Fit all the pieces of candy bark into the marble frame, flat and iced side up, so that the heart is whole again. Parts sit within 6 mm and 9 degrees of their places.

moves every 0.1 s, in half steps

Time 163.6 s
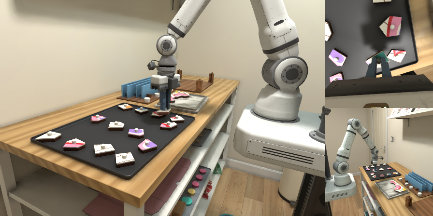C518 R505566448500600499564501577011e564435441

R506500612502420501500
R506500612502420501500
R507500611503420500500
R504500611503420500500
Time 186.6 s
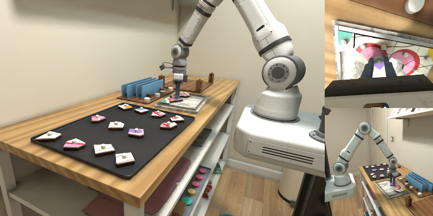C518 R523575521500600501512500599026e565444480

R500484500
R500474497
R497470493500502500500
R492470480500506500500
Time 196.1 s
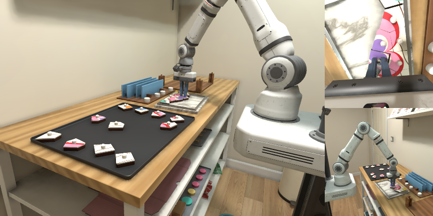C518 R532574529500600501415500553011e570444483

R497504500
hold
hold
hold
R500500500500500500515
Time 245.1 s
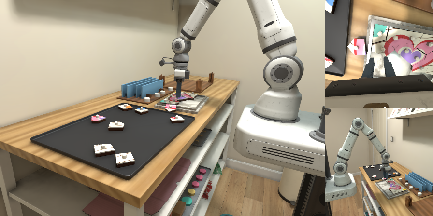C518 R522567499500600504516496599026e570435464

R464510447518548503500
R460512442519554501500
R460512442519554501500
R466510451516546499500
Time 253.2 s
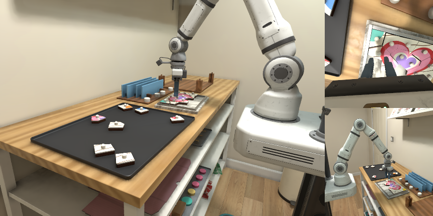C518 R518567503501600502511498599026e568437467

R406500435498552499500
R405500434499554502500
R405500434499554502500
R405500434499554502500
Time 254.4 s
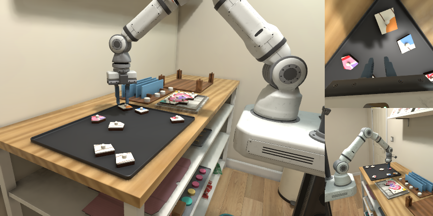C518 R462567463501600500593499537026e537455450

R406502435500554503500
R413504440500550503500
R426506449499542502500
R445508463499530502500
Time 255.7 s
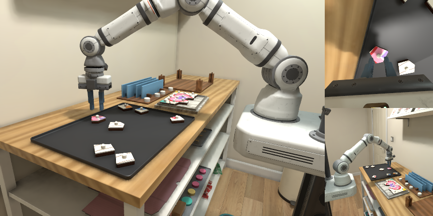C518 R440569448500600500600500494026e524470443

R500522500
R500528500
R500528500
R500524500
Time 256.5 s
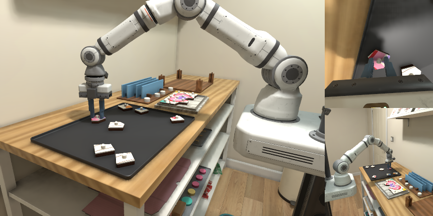C518 R440577448500600500600500494026e521474443

hold
hold
R500500500500500500474
hold
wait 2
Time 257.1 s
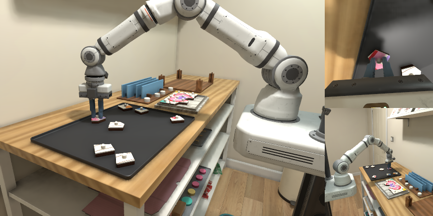C518 R440577448500600500600500494017e521474443

hold
hold
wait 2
R500490500
R500482500
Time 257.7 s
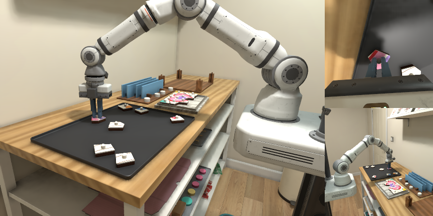C518 R440577448500600500600500494011e521473443

R500468500
R504462501500498500500
R510456507500492500500
R523460516500482500500
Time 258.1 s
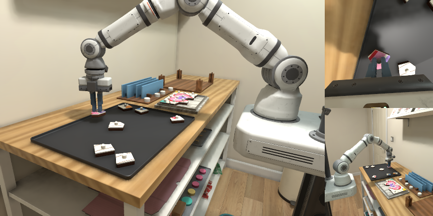C518 R440570448500600500600500496011e524469443

R544472531500464500500
R565484544500448500500
R582492557500434500500
R594496565500426500500
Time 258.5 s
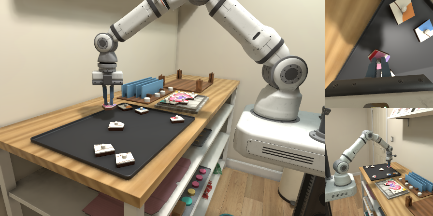C518 R452566457499600500596501529011e532459447

R600498570501422498500
R600498570501420498500
R599498568500420497500
R599500568500420497500
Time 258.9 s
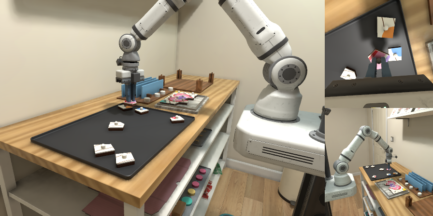C518 R472566471500600500566500575011e543449454

R600500570501418498500
R601498568500418500500
R601498568500420500500
R599498568501420498500
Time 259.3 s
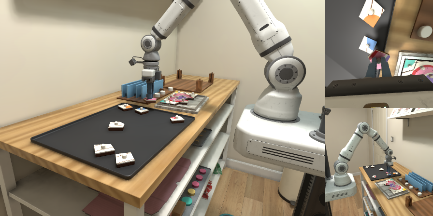C518 R489566483500600500523500597011e554443460

R597500570501418498500
R597500570501418498500
R600500570500420500500
R600498570500420500500
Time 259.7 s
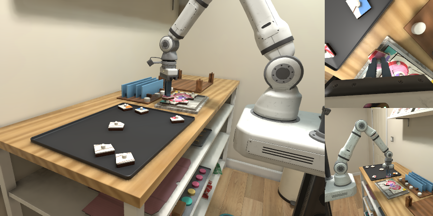C518 R512566499500600500461500592011e565438465

R597498570502420501500
R594500568503420500500
R586502562503426500500
R576504552501436498500
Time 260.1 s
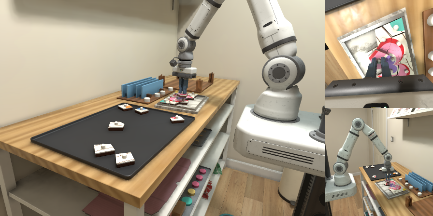C518 R529566511500600501422499563011e574436470

R555506540500454500500
R536506526500470500500
R517506514
R505504506501494498500
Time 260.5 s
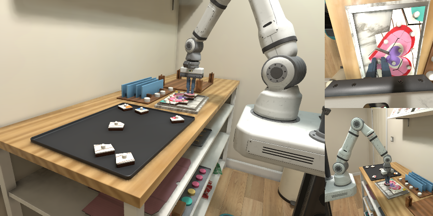C518 R539567519499600501407499538011e577436474

hold
R498500499500500500500
hold
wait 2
R500502500
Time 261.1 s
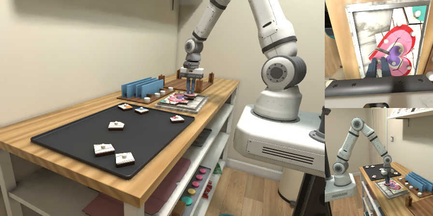C518 R539568519500600501407499537011e577436474

R502506501
R502512501
R501516498
R501518498
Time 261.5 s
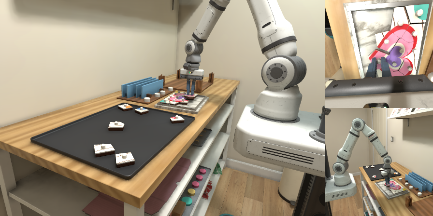C518 R539570519500600501407500537011e576437475

R500518500
R499518502
R500516500
R497512500
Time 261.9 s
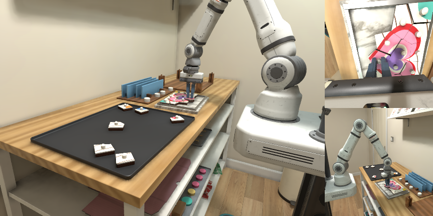C518 R539574519500600501407500537011e574439477

R497508500
R494506501
R497504500
hold
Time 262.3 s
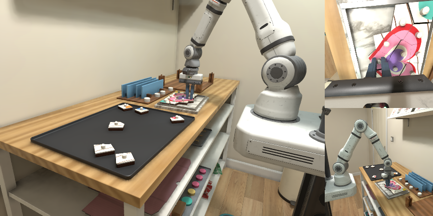C518 R539575519500600501407499537011e573440478

hold
R500500500500500500515
R500498500
hold
hold
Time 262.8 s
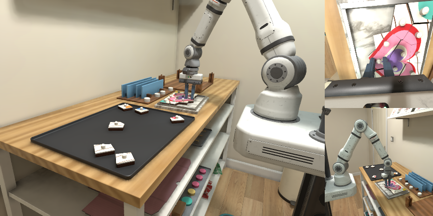C518 R539575519500600501407499537024e573439478

R500498500
hold
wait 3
R500494500
R500486500
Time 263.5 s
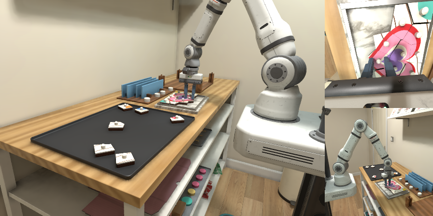C518 R539574519500600501407499537026e573439478

R498474499
R495468497500502500500
R487468491500506500500
R474474481500514500500
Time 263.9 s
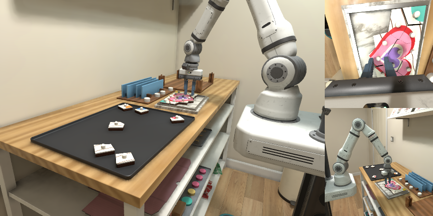C518 R537569518500600501408499539026e576437474

R456484469500522500500
R442494458500530500500
R430500450500536500500
R424500445500540500500
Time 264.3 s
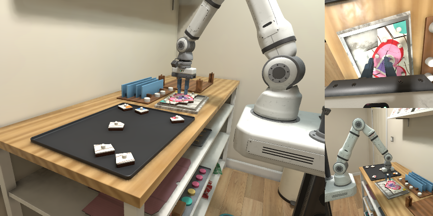C518 R527567511500600501417499556026e572437470

R420500443497540500500
R420500443499540502500
R420500443499540502500
R420500443500540500500
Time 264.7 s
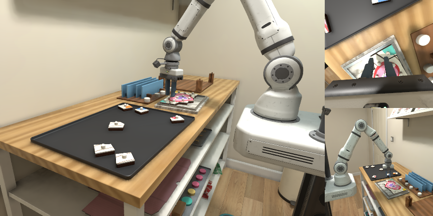C518 R510567499500600501436499577026e564439465

R420498443500542500500
R419500444499542502500
R420500443499540502500
R422502444499540502500
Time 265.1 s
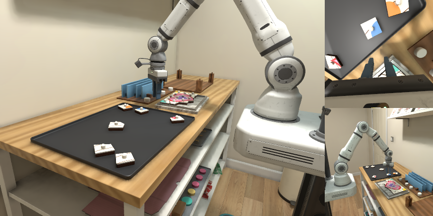C518 R496566489500600501457499590026e555442461

R429504449499536502500
R440508457499532502500
R456508469499522502500
R472508480500514500500
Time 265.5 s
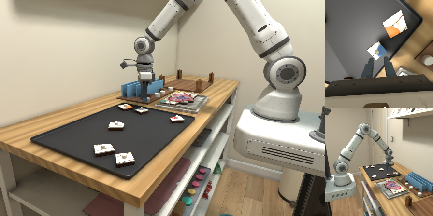C518 R482568478500600501481499598026e548446457

R487506491500508500500
R495506497
hold
hold
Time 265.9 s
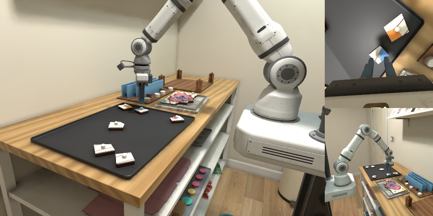C518 R480569477500600501485499599026e546448457

hold
R500504500
R500512500
R500522500
R502528501
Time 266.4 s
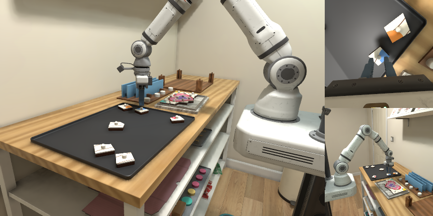C518 R480571477500600501485499599026e545449457

R502530501
R500526500
R500518500
R500510500
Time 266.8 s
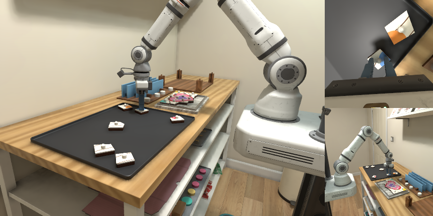C518 R480577477500600501485499599026e542451458

hold
R500502500
hold
hold
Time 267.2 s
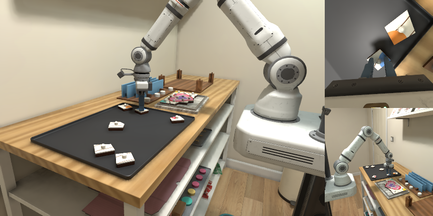C518 R480577477500600501485499599026e542451458

hold
R501498498500500500474
hold
hold
hold
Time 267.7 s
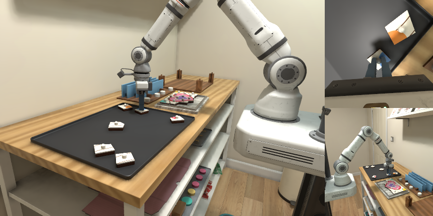C518 R480577477500600501485499599011e542451458

hold
hold
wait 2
R500492500
R500482500
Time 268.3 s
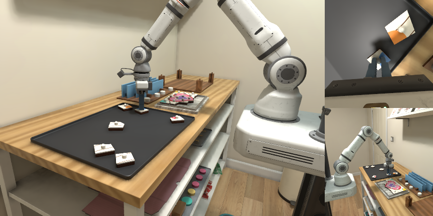C518 R480576477500600500485499599011e542451458

R502468501
R503460502
R510456507500504500500
R518460516500510500500
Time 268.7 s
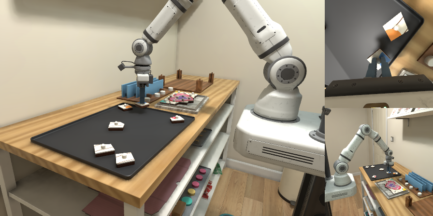C518 R481569478500600501487499599011e546448457

R538470530500518500500
R556482545500524500500
R571492559500530500500
R579498564500536500500
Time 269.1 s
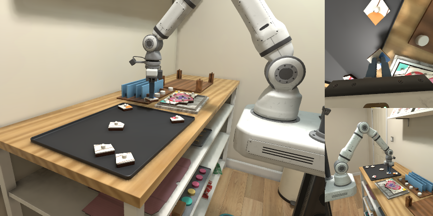C518 R493565487499600500504500600011e554443460

R584500568500538500500
R584498568500538500500
R587498567501538498500
R586500569501538498500
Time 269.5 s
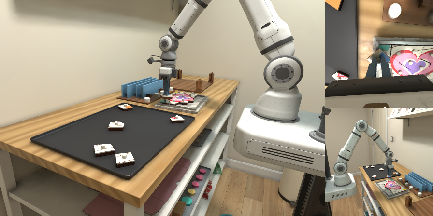C518 R510565501499600500531500595011e563439466

R586500569501538498500
R584500568500540500500
R584498568500540500500
R586500569501538498500
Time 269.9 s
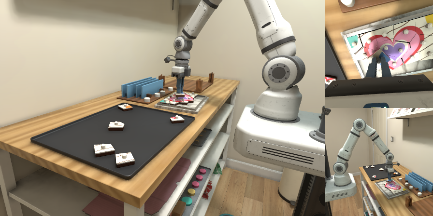C518 R527565515499600500556501583011e571437471

R586500569501538498500
R584500568501538498500
R584498568500538500500
R583500567500536500500
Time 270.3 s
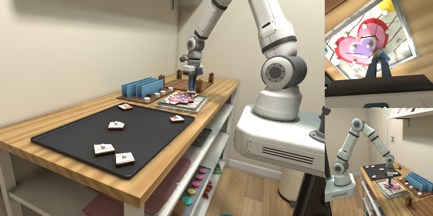C518 R542565528499600500574500568011e579437477

R577502560501534498500
R566504552501530498500
R546506538501522498500
R530506524500514500500
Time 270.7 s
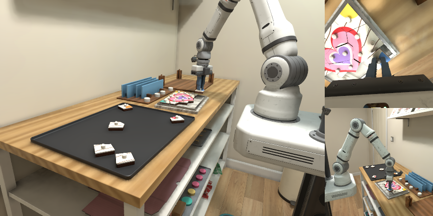C518 R555566538499600501586500551011e584438483

R513506512
R505504503500502500500
R502502501
hold
hold
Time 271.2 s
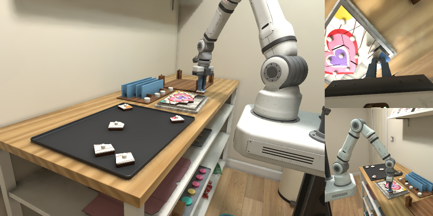C518 R557567540499600500588500548011e585439484

R500502500
R500506503
R500512503
R502514501
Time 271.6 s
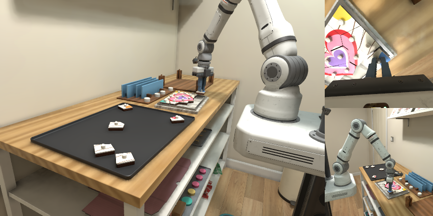C518 R557569540499600500587500548011e584439485

R500518500
R500520500
R500520500
R500516500
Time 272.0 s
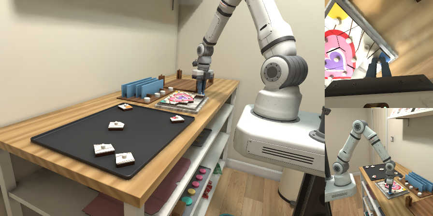C518 R557572540499600500587500548011e583441488

R501512498
R500508500
R500506500
hold
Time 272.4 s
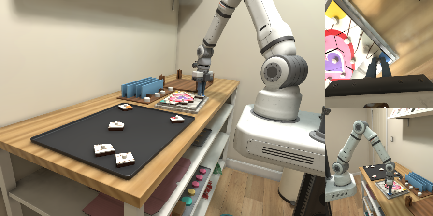C518 R557574540500600500587500548011e583442489

R500502500
hold
hold
R500500500500500500515
R500498500
R500496500
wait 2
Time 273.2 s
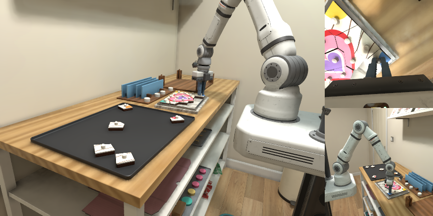C518 R557574540500600500587500548013e583442489

hold
hold
hold
hold
R500494500
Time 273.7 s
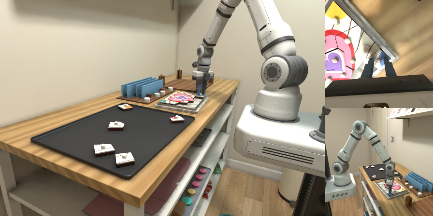C518 R557574540500600500587500548026e583442489

R500486500
R501474498
R499470494
R490470483
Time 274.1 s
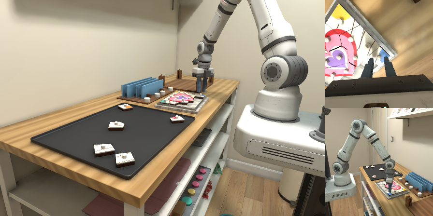C518 R557569540500600501588500548026e584440486

R479474468
R464482447500498500500
R453492429500496500500
R444498413500494500500
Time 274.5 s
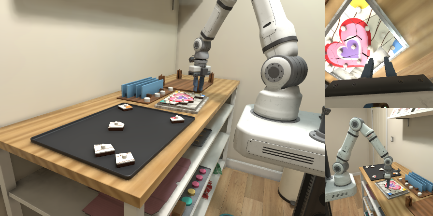C518 R550566528500600501587500550026e583436478

R440500405
R438500401500494500500
R438500401499494502500
R437500403497494500500
